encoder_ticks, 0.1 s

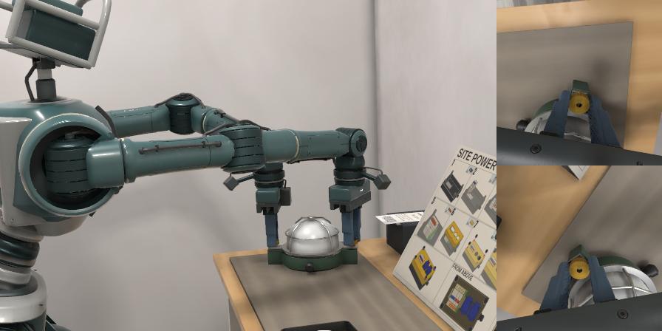R joints 91 2 -104 30 -78 84 77, 633 -96 65, 0 0 -100, -75 -66 0, 24. L joints 94 8 -102 80 95 -80 45, 478 -20 64, 1 0 -100, 43 90 0, 25. Torso joints 309. Base. Camera -58 -1662 545, 28 94 -18, 95 -29 -5
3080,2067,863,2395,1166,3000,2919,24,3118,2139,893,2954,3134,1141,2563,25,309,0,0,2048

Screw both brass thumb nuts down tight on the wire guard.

3080,2066,862,2394,1167,3000,2950,15,3118,2139,894,2955,3135,1142,2563,15,309,0,0,2048
